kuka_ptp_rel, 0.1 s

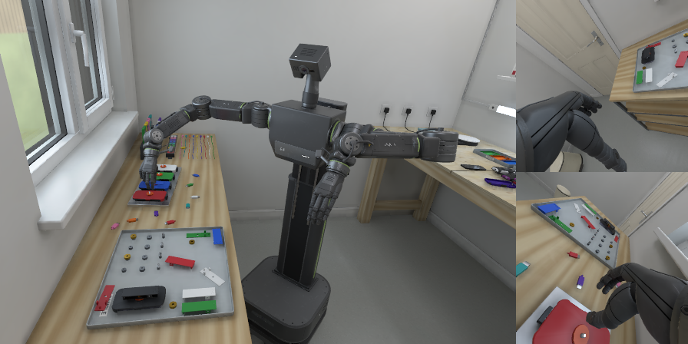R joints 83 83 -102 84 121 -44 -52, 483 -467 906, -1 -1 -100, 80 60 -1, 39, tips 13 14 105, 20 65 106, 5 65 106, -8 34 56, -18 33 50. L joints 133 71 -125 126 73 -66 58, 476 272 1083, 0 0 -100, -100 0 0, 81, tips 13 10 103, 18 -89 104, 3 -90 105, -11 -90 102, -24 -88 86. Torso joints 734. Base. Camera 1195 522 1525, -76 -49 -42, -57 82 8

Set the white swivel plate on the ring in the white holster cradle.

R: PTP_REL {A1 1.67, A2 -2.01, A3 -1.89, A4 3.36, A5 -8.67, A6 2.12, A7 12.44}
R: GRIP(39.0)
L: PTP_REL {A1 -0.03, A2 0.02, A3 -0.02, A4 0.01, A5 -0.05, A6 0.03, A7 0.01}
